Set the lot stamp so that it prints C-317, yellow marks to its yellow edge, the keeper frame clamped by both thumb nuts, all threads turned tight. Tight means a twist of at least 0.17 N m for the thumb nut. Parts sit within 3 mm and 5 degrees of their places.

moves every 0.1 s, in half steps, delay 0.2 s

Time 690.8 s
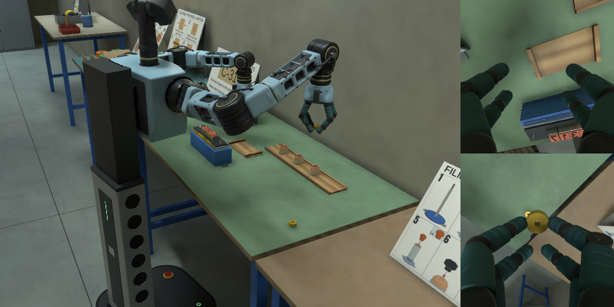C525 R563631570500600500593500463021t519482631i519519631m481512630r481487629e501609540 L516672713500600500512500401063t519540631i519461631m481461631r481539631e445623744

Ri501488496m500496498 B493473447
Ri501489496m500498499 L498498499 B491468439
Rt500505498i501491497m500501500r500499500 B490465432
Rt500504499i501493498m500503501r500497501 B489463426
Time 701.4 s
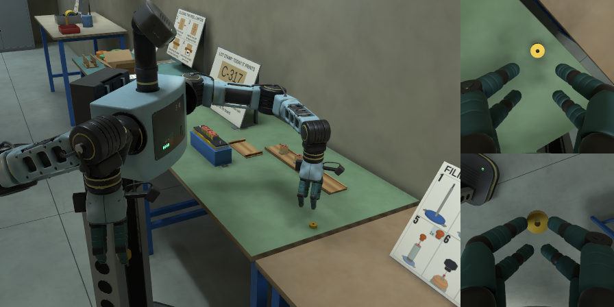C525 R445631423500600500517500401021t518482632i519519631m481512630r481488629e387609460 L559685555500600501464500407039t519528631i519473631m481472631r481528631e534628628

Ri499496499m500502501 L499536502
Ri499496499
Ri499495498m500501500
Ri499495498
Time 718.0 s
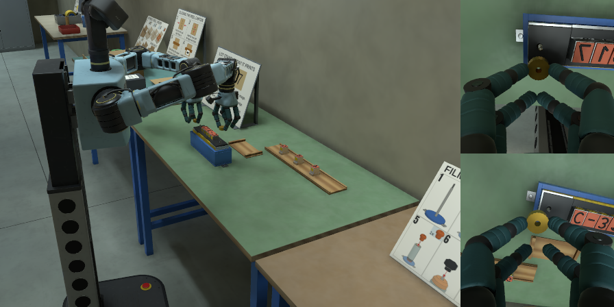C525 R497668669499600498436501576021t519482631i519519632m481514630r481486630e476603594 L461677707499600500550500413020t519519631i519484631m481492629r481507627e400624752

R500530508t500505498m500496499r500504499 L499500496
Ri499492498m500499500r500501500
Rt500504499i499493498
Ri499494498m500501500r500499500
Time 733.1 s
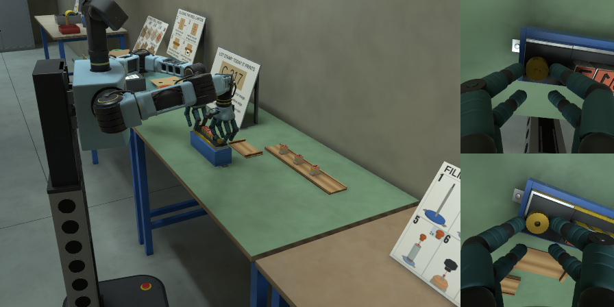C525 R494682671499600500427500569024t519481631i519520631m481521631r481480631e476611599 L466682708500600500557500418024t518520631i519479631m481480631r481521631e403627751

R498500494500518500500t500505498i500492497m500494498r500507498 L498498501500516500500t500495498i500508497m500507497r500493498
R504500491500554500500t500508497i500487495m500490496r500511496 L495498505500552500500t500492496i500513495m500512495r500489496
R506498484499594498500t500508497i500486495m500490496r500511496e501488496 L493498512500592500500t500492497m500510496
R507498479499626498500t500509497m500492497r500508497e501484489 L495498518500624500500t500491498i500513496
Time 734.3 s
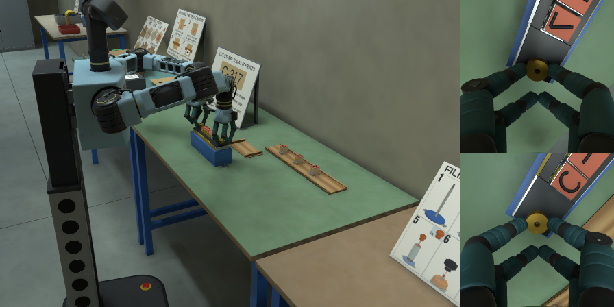C525 R494682665500600500556500583019t519482631i519518631m481508628r481494627e476605594 L466682714500600500430500429020t518518631i519482631m481493628r481509628e400626752

R475498492500652500500e489472505 L523498500500648500500
R474498497500652500500e487472512 L521498494500648500500t500493498i500509497r500501500
R475498501500654500500e484472517 L520498490499648498500m500499500
R477498506500654500500t500508498i500488496m500499500r500500499e481472520 L519498486500648500500t500494498i500508497r500502500
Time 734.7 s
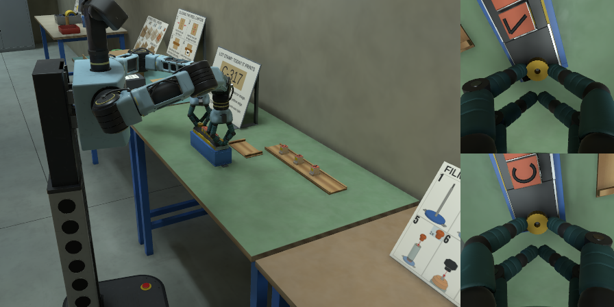C525 R491682663500600500599500516019t519482630i519518631m481508628r481494627e475600593 L469682715499600500400499500020t518518631i519482631m481493628r481508628e402626751

R478498510500652500500m500500499e478474527 L516498481500648500500m500498500
R481498514500652500500t500507498m500501500r500499500e476476532 L513498478500648500500
R486498516500644500500e476480532 L510498476500642500500t500493498i500509497m500501500
R491498513500608500500i500489496 L505498482500606500500t500492497i500511496m500503499r500498499
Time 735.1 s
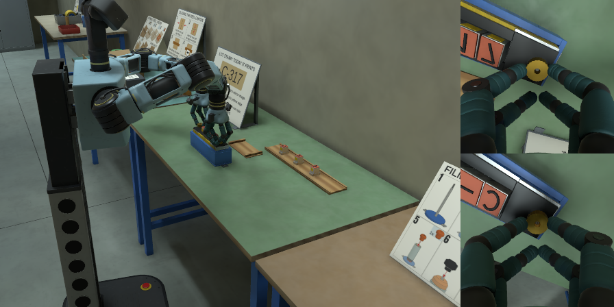C525 R488682664500600500579500439019t518483631i519518631m481508628r481493627e472595596 L473682714500600500429500571020t518518631i519482631m481492628r481510628e406626750

Lt500491497i500512496m500504499r500497499
R496498501
hold
Lt500492498m500501500
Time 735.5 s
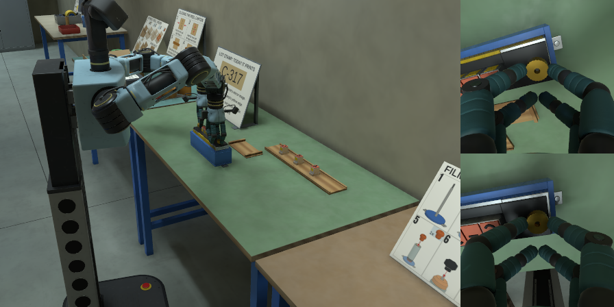C525 R486682667499600500528500404020t518483631i519518631m481509627r481493627e469593600 L474682711500600500484500599020t518518631i519482631m481494627r481509627e408626749

Li500511496m500499500r500499500
Rt500505498i500491497 Lt500495498i500508497r500499500
R499498496502494499500t500502499i500497499 L499496498500494500500t500498499i500503499m500500499r500499500
R500496494502482499500t500499500i500501500m500501500r500499500 L498496499500482500500t500501500i500499500m500499500r500501500
R503496487500446500500t500497500i500503500m500503500r500497500 L495496505500446500500t500503500i500497500m500498500r500504500
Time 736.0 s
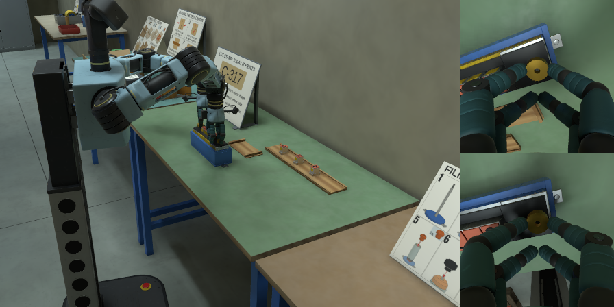C525 R486682667499600500524500403020t518483631i519518631m481509627r481493627e469593600 L474682711500600500488500599020t519518631i519482631m481493627r481508628e408626749

R505496482500404500500t500495500i500505500m500505500r500495500e517514479 L492496510500406500500t500505500i500495500m500495501r500506500
R509498481500372500500e520522476 L487496514500376500500
R514500482500356500500t500498500i500502500m500505501r500493501e522526473 L485498514502360499500t500502500i500498500m500491502r500507502e483496507
R519500484500352500500m500507502r500491502e522532475 L481498514502354499500m500490502r500507502e481496507
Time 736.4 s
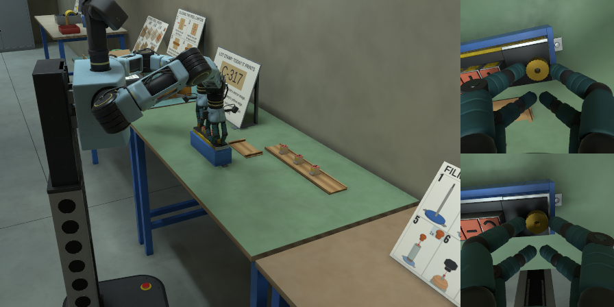C525 R487682666499600500545500411026t518479631i519521631m481511628r481491627e470593598 L474682712500600500466500594026t519521631i519479631m481491627r481511628e407626750

R521500486500350500500m500507503r500491503e521534478 L480498512500352500500m500490502r500507502e481496507
R523498492502348499500m500507503r500493503e519534484 L477498506500352500500m500493502r500506502e479498508
R522498496502348499500r500495502e516534489 L476498503500352500500
R521500502500348500500m500503501e512534497 L474498497500352500500m500497501r500503501
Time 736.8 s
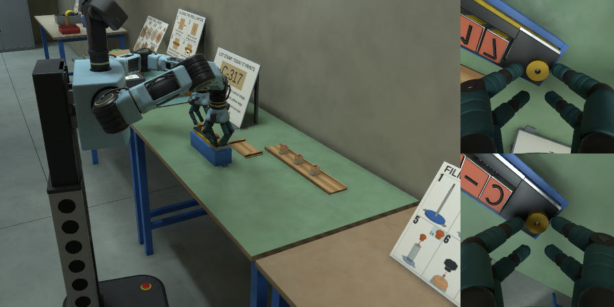C525 R489682664500600499595500468030t518477631i519523631m481518629r481482629e474597594 L471682714500600500411500545030t519523631i519477631m481482630r481518629e404625751

R522498506500348500500e510536506 L475500492500350500500
R518500512500346500500e507536509 L478500487500350500500
R514500515500346500500m500501500r500499500e503532512 L479500485500350500500
R511500518502346499500e503532518 L483498482500352500500
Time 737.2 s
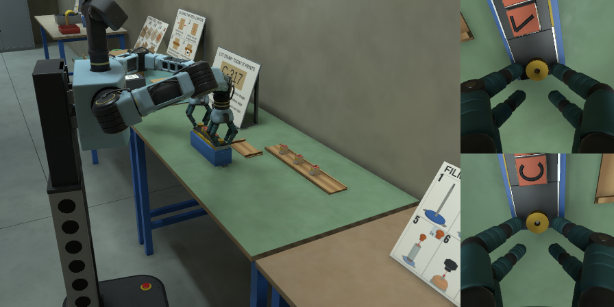C525 R493681664500600500589500546030t518477631i519523631m481522631r481478631e476602593 L468682715500600500405500468030t519523631i519477631m481478631r481522631e401625752

R507500519500348500500e500530521 L486498479500352500500
R501498520500348500500e498526521 L491498475500352500500
R498498521500348500500e496524522 L495498474500350500500
R493500521500348500500e495522520 L499500473500350500500
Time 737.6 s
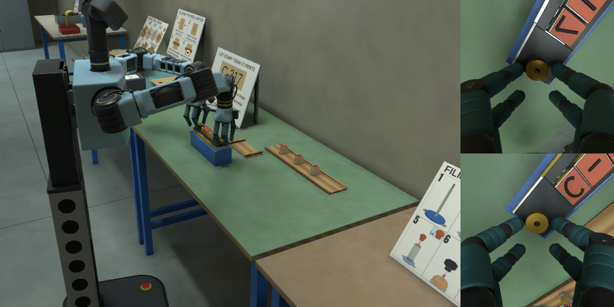C525 R495682667500600500527500596030t518477631i519523631m481523631r481477631e476607595 L465682712500600500456500410030t519523631i519477631m481477631r481523631e400625752

R490502517502354499500e498522515 L503500474500358500500
R489502511502392499500e499516511 L503502481500396500500
L503500487500438500500
R496500501500472500500
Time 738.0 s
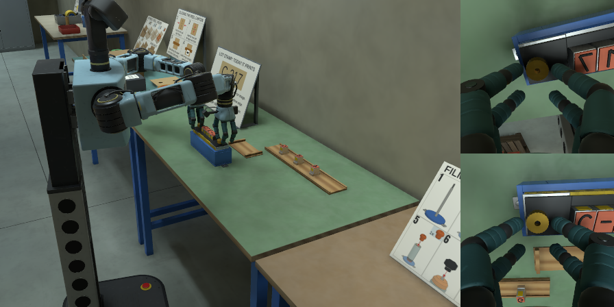C525 R495682670500600499449500586030t518477631i519523631m481523631r481477631e476610598 L465682709500600500533500406030t519523631i519477631m481477631r481523631e402626751

hold
hold
hold
hold
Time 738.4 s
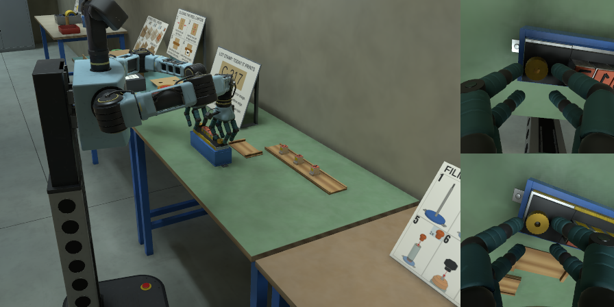C525 R494682671500600500427500569030t518477631i519523631m481523631r481477631e476611598 L466682708500600500557500418030t519523631i519477631m481477631r481523631e403626751

R497498497500502500500t500504500i500495500m500495500r500504500 L498498499500502500500t500495500i500505500m500505500r500496500
R497498497500504500500 L496498499500504500500
R499498496500506500500t500504500i500495500m500495500r500504500 L496498501500506500500t500495500i500505500r500496500
R499498498500508500500t500504500i500496500m500496500r500504500 L498500501500506500500t500496500i500504500m500504500r500496500
R499498496500510500500t500502500i500496499m500496499r500503499 L498500501500508500500t500497499i500504499m500503499r500497499
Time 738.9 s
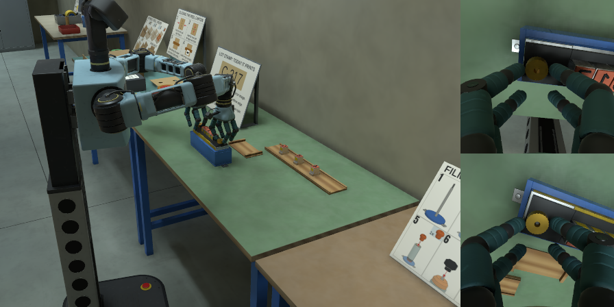C525 R494682671500600499427500569024t518480631i519520631m481520631r481479631e476611598 L465682708500600500557500418024t519520631i519480631m481480631r481520631e403626751

R499500496500518500500t500505498i500491496m500492497r500508497 L498500501500516500500t500494498i500509497m500508497r500493498
R504500491502552499500t500507497i500486495m500489496r500511496 L495500505500552500500t500491497i500513495m500511496r500490496
R506500484499592498500i500487495m500491496e501490489 L493498512500592500500t500492497
R507498479499626498500t500509498i500487496m500493498r500507498e501482487 L495498518500624500500t500490497i500514496m500507498r500492498
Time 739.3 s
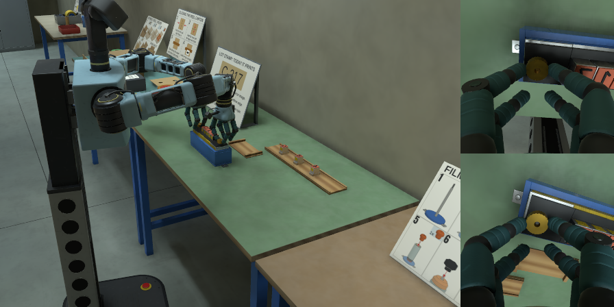C525 R494682671500600499431500573021t518481631i519518631m481515630r481484630e476611598 L465682708500600500553500415021t519519631i519481631m481484630r481516630e402626751

R506498476500642500500t500509498e503482487 L497498519500640500500r500496499
R501498473500648500500e502478485 L501498520502646499500
R496498472500652500500e502478485 L506498521502648499500
R491498475500652500500t500507497i500488496m500500499r500499500e500476485 L509500518500648500500t500492497i500512495m500499500r500501500
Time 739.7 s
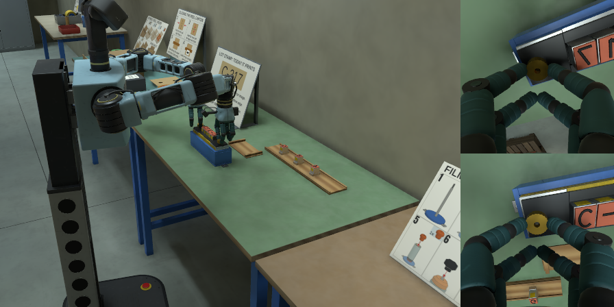C525 R495682669500600500480500598019t518482631i519518631m481507627r481492627e476609597 L465682710500600500501500400020t519518631i519482631m481493627r481507627e400626752

R487498477500652500500t500506498i500489497m500502501r500498501e500476484 L513500517500648500500t500493498i500511496r500502501
R482498480500652500500t500505498i500491497m500503501r500497501e497474488 L518498512500648500500t500494498i500509497m500498501r500503501
R479498483500652500500i500490497m500502501r500498501e494472493 L519498509500648500500r500502501
R476500488500652500500m500501500r500499500e492472500 L522498504500648500500i500510496r500501500
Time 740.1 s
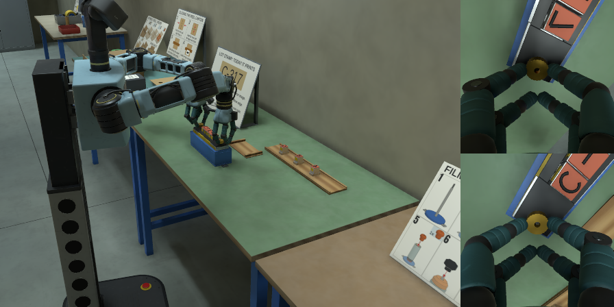C525 R494682665500600500557500582020t518482631i519518631m481507627r481492628e476605594 L466682714500600500430500429020t519518631i519482631m481493628r481508628e400625752

R475498490500652500500t501506498i500489496m500499500r500501500e489470505 L523498500500648500500t500493498i500511496r500499500
R474498497500654500500t501507498i500488496m500498499r500502499e486470510 L521498494499648498500m500501500
R475498501500654500500r500503499e484472517 L520498490499650498500
R476498504500652500500r500502499e481472522 L519498484499650498500
